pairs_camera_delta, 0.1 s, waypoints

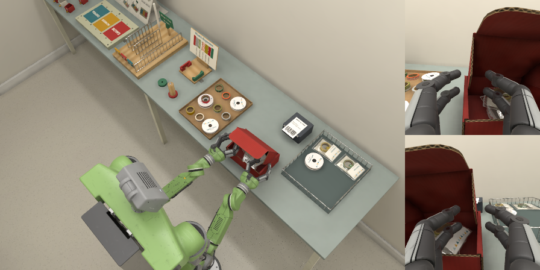R 298 142 1842, 64 -69 34, 77 54 -35, 45, tips 18 -30 147, 18 31 147, -18 33 146, -18 -29 147. L 159 28 1927, 76 -59 26, 63 60 -49, 44, tips 19 30 147, 18 -29 146, -18 -32 146, -18 29 146. Base. Camera 1789, -9 -52 -85

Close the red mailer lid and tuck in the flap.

R: position x=+0 y=+1 z=+1 rotation rx=+0.0 ry=-0.1 rz=+0.1 grip=+5 thumb thumb_x=+0 thumb_y=-3 thumb_z=+0 index index_x=+0 index_y=+2 index_z=+0 middle middle_x=+0 middle_y=+1 middle_z=+0 ring ring_x=+0 ring_y=-4 ring_z=+0 | L: position x=+0 y=+0 z=+0 rotation rx=-0.1 ry=-0.2 rz=-0.1 grip=+6 thumb thumb_x=+0 thumb_y=+3 thumb_z=+0 index index_x=+0 index_y=-3 index_z=+0 middle middle_x=+0 middle_y=-1 middle_z=+0 ring ring_x=+0 ring_y=+4 ring_z=+0 | base forward=-1 left=+0 turn_left=+0.0
